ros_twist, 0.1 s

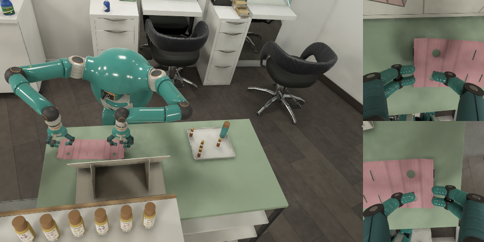R 508 -189 35, -1 5 -100, 18 -98 -5, 29, tips 0 -24 130, 12 23 131, -12 22 130. L 456 98 36, 2 -6 -100, 19 -98 6, 29, tips 0 24 130, 12 -23 131, -12 -22 130. Base. Camera 1370 344 1265, -69 4 -73, -9 99 13

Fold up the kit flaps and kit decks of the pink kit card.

right_twist: {linear: {x: 0.012, y: -0.049, z: -0.065}, angular: {x: 0.00, y: 0.00, z: 0.00}}
right_gripper: {position: 0.029}
right_thumb: {thumb_x: 0.000, thumb_y: 0.000, thumb_z: 0.000}
right_index: {index_x: 0.000, index_y: 0.000, index_z: 0.000}
right_middle: {middle_x: 0.000, middle_y: 0.000, middle_z: 0.000}
left_twist: {linear: {x: -0.010, y: 0.048, z: -0.065}, angular: {x: 0.01, y: 0.04, z: 0.00}}
left_gripper: {position: 0.029}
left_thumb: {thumb_x: 0.000, thumb_y: 0.000, thumb_z: 0.000}
left_index: {index_x: 0.000, index_y: 0.000, index_z: 0.000}
left_middle: {middle_x: 0.000, middle_y: 0.000, middle_z: 0.000}
cmd_vel: {linear: {x: 0.000, y: 0.000}, angular: {z: 0.00}}
